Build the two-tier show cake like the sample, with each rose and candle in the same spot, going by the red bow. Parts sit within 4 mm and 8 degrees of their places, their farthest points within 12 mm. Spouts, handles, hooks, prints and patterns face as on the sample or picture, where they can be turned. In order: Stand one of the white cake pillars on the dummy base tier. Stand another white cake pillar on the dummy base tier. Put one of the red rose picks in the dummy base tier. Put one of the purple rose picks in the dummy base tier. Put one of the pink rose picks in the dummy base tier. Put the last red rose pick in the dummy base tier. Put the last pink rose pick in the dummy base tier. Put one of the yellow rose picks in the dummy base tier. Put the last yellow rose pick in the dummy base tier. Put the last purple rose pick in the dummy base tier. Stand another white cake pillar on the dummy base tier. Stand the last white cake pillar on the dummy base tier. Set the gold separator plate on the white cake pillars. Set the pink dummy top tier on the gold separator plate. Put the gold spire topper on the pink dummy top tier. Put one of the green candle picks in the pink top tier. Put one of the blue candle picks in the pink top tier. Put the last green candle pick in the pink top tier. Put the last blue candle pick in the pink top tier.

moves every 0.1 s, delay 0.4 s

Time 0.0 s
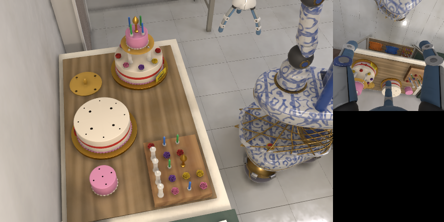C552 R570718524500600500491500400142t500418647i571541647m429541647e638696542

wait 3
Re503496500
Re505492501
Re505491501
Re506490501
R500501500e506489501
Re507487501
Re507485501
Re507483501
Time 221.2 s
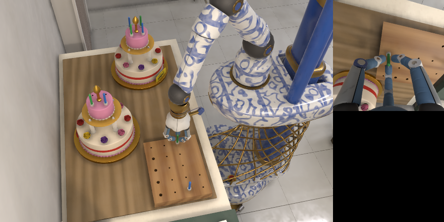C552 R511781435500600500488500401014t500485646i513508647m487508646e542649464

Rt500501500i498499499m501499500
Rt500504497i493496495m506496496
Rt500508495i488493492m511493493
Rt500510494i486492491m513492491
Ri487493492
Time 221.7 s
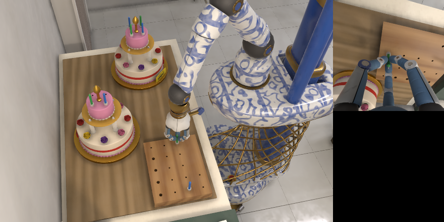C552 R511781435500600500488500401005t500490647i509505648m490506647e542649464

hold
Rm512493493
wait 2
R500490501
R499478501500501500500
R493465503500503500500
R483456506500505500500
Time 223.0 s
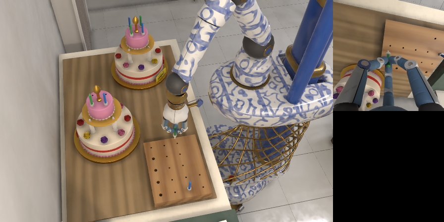C552 R508770436500600500485500401003t500491646i508504646m491505646e548643471

R450465517501513500500
R449466517501513500500
R449466517500512500500e478514497
R449466517500512500500
R450468517500511501500
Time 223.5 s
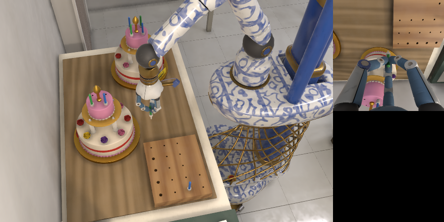C552 R483746444500600500464500407003t500491646i508504646m491505646e546642477

R456476516500508501500
R463484514500506501500
R475495509500504500500
R486505505
R494508501
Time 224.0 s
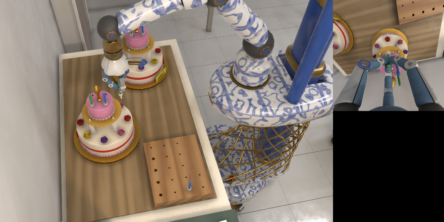C552 R459729451501600500446500416003t500491646i508504646m491505646e533650476

R498507500
R499503500500500501500
R500501500
hold
hold
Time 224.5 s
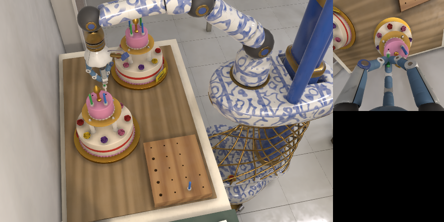C552 R445725456501600500440500420003t500491646i508504646m491505646e523659477

hold
R501503500500500501500
R501507500499500502500
R501508500
R500509501
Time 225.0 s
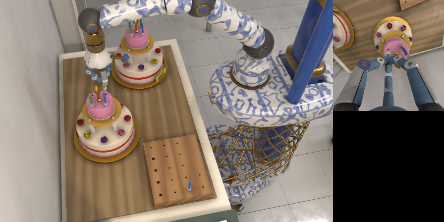C552 R445726456500600500440500420003t500491646i508504646m491505646e523659477

R500510500
R500512500
R500513500
R500513500
R500509500
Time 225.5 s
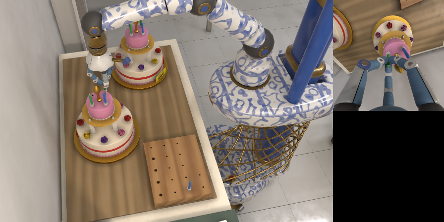C552 R445730456498600499440498420003t500491646i508504646m491505646e525657477

hold
hold
R500501500t500506497i491495495m509494495
R500499500t500502499i497498498m503498498
Rt500499500i501500500m499500500
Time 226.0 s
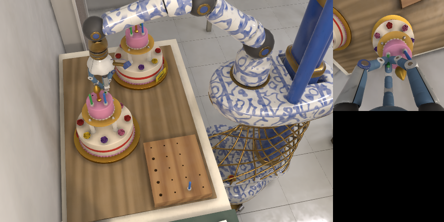C552 R445734456498600499440498420002t500491645i507504646m491505646e524658477

Ri501501500m499501500
Rt500499500i501501500m499501500
Rt500498500i502501500m498501500
Rt500496500i503502500m497502500
Ri503502500
R500495501t500497500i504502500
R500485501i503502500m499501500
R505477495500498500500
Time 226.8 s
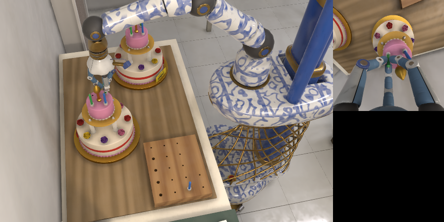C552 R445734456498600499440498420007t500489646i510505646m489506646e524658477

R516476484500494500500t500499501
R528486473501490500500m499500501
R538504465501487500500
R542518460500485500500
R543523459500484499500
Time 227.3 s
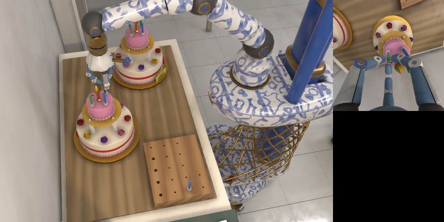C552 R445730456498600499440498420016t500484646i514507646m486508646e525657477

R543523459501483499500
R543524460501482500500
R543523459500482500500
R543523459500481500500
R543523460500481500500
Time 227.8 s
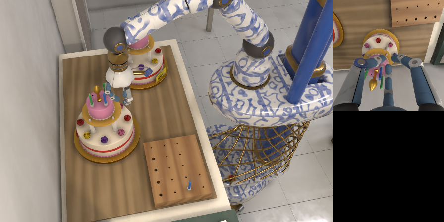C552 R465731437498600499462499408017t500483647i515508646m485508647e537648473

R543524460501481499500
R543523459501482499500
R542523459500483500500
R543524460500484500500
R543524461500484500500
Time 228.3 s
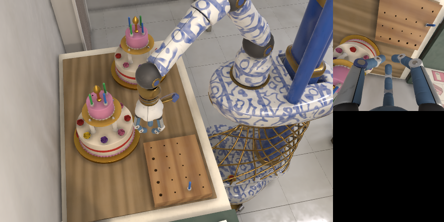C552 R489744416498600500496500400017t500483647i515508646m485508647e545646466

R537526465500486500500
R528529474500490500500
R517527483499493500500
R509522491499496500500e501510487
R503515497
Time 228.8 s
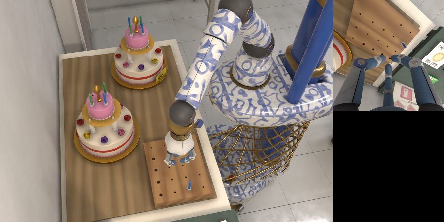C552 R513757394498600501528502404017t500483647i515508646m485508647e548651454

R501510500
R499505501
hold
R500500500500499500500
hold
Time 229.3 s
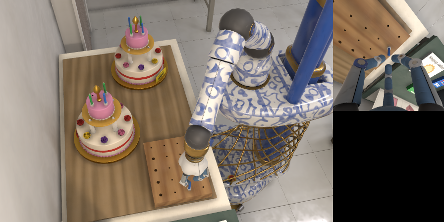C552 R522770386497600501539502408017t500483647i515508646m485508647e548657445

hold
hold
R500505500
R501511500
R501517500
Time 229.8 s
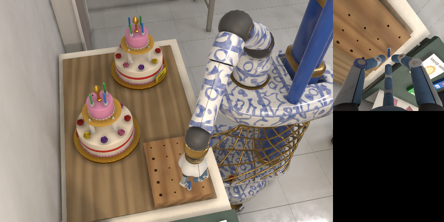C552 R522772386497600501540502408017t500483647i515508646m485508647e548658445

R500519500
R500516500500501499500
R500510500
R500505500499500500500
hold
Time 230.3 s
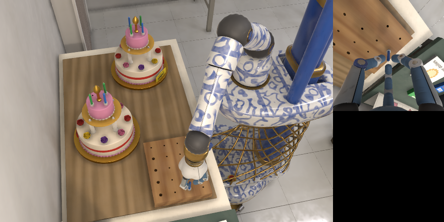C552 R522776386497600501539502408017t500483647i515508646m485508647e547660443

hold
Rt500503500i498499501m503498500
Rt500505500i496498501m505497500
R500500501t500505500i495498500m505497500
Rt500505499i494497499m506497499
R500500500t500505500i494497500m506497500
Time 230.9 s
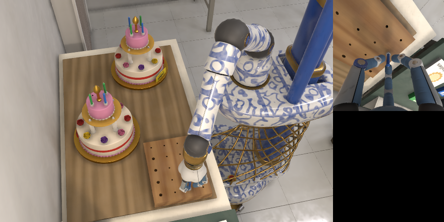C552 R522781386498600500539501408017t500483647i515508646m485508647e546663441

Rt500503500i499500500m501499500
Rt500503498i495497496m506497496
Rt500507495i489494492m511494492
Rt500510494i486491491m515491490
Ri487493492m513492492
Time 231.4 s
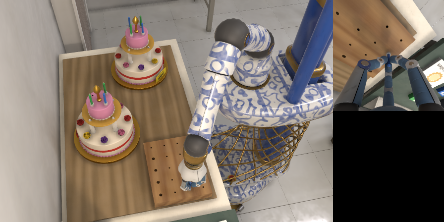C552 R522781386498600500539501408005t500490647i510506647m491505648e546662441

Ri487493492
Rm513493492
hold
R500498500
R500489500
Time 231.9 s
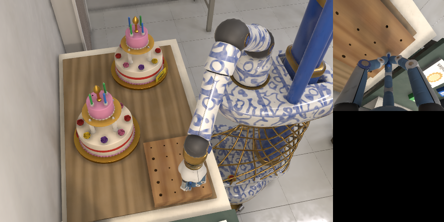C552 R522781386498600500539501408003t500491646i509505646m492504646e546663441

R500477500
R501462501
R499449502
R494442506501498500500
R486442511501497500500
R473452521501495500500
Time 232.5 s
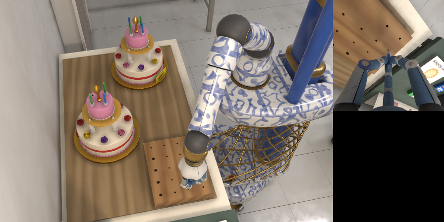C552 R522774386498600500539501408003t500491646i509505646m492504646e547660443

R462464530501494500500
R456471535500493500500
R455473536500493500500
R454474537501492500500
R454474537501492500500
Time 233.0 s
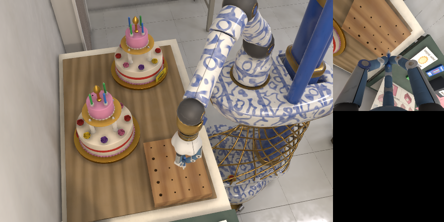C552 R513746392497600500544502410003t500491646i509505646m492504646e550649456

R454474536501492500500
R455474536501491500500
R455475536500491500500
R454474537500491501500
R454474537500492501500
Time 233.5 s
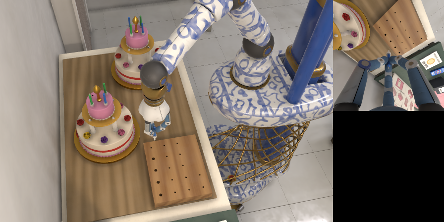C552 R491733410498600500555501417003t500491646i509505646m492504646e545646468

R454474536501492501500
R454475536501492501500
R454475537500492502500
R455475537499493506500
R457479536498494509500
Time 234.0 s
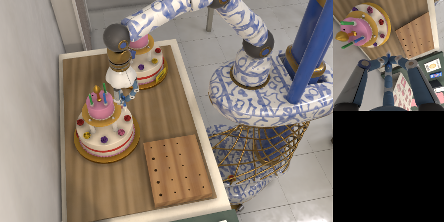C552 R463717431498600500569501428003t500491646i509505646m492504646e535649475

R463501530499495507500
R470525522500496503500
R482538511501498498500
R494539504502499494500
R499531500502500494500
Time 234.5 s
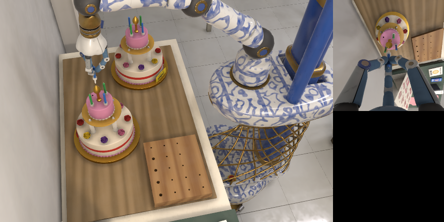C552 R439705450490599497578506438003t500491646i509505646m492504646e521661479

R499521499502500496500
R500512499
R500507500500500499500
R500503500
R500501500
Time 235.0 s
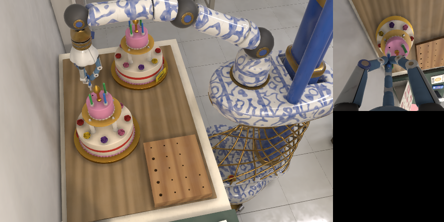C552 R433723454496600499580503440003t500491646i509505646m492504646e512672480

hold
hold
hold
R501503500
R501507499
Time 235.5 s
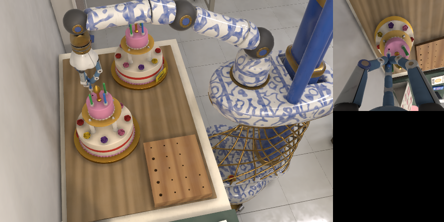C552 R433726454498600500580502441003t500491646i509505646m492504646e511674480

R501508500
R500508500
R500509500
R499512500
R499513501
R499513500
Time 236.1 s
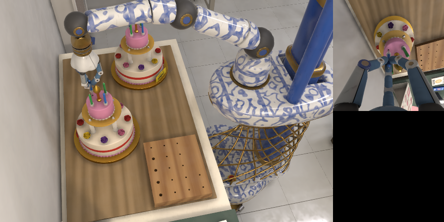C552 R433729454498600500580502441003t500491646i509505646m492504646e512673480

R500508500
R500504500
hold
hold
R500501500t500508496i491494495m509494495
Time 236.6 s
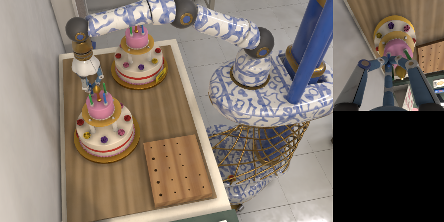C552 R433733454498600500580502440003t500491646i509505646m492504646e511673481

R500499500t500503499i497498499m503498499
Rt500499500i501500500m500501500
Rt500499500i501501500m499501500
Rt500498499i501501499m499501499
Rt500498499i502501499m498501499
Rt500495500i504502500m495503500
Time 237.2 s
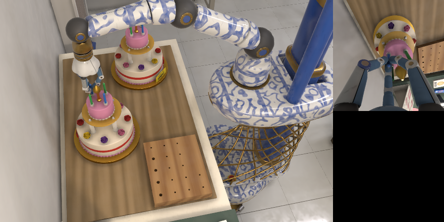C552 R433734454498600500580502440003t500490646i509505646m492504647e512673481

R500499500
R500494500
R500487500
R500478500i501501500
R500472500t500499500
R500474500
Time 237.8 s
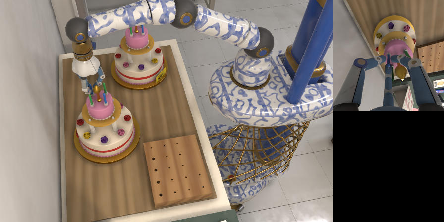C552 R433734454498600500580502440014t500485646i513507646m487507646e512673481

R500482500
R501491500
R501497500
hold
hold
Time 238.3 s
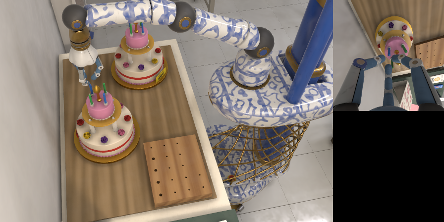C552 R433722454497600500580502440018t500483646i515508646m486508647e510675479

R509499503t500495500i504503500m495503500
R519498506t500489500i509505500m490506500
R531496511t500485500i513508500m487508500
R538497513t500483500i515509500m485509500
R542497515t500483500i516509500m484509500e542456513
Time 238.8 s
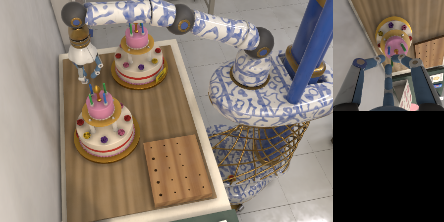C552 R433721454498600500580502441018t500483646i515509646m485508647e510677478

R543497515t500488500i512507500m488507500
R541498514
R541498514
R541498515
R542497514
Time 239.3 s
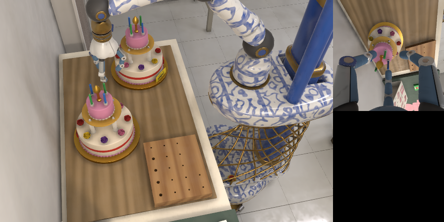C552 R451719461497600500580502440064t500459646i534520646m466520647e528652487

R541497514
R540497514
R538498513
R534498512
R525498509
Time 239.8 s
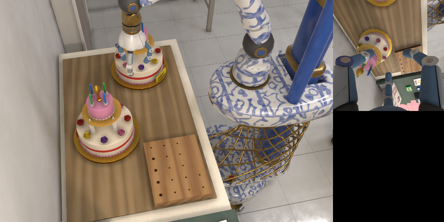C552 R473717469497600499580502440074t500455646i539523646m461523647e550638492

R517499506
R510500504
R506499502
R503499501
hold
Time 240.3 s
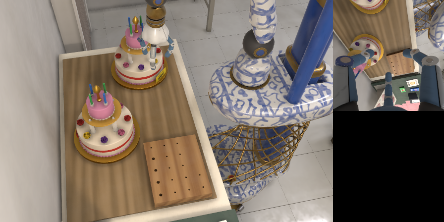C552 R490716475497600499580502440074t500455646i539523646m461523647e568633493

hold
hold
hold
hold
hold
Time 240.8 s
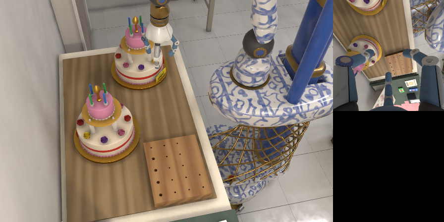C552 R493716476498600499580501440074t500455646i539523646m461523647e571632493

hold
hold
hold
hold
hold
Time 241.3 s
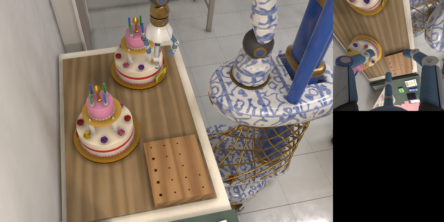C552 R493716476498600499580501440074t500455646i539523646m461523647e571632493

done
